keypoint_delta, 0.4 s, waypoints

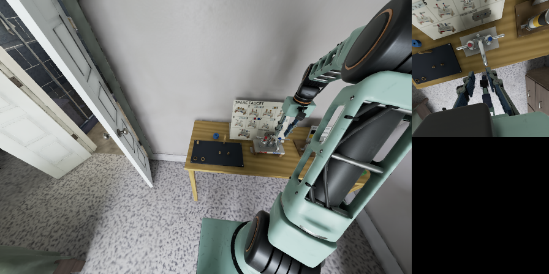R 374 486 466, 0 100 1, 99 0 -10, 34. Base. Camera 742, 0 75 67, 100 0 0

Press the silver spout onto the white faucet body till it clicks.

R495496490498499498498500498
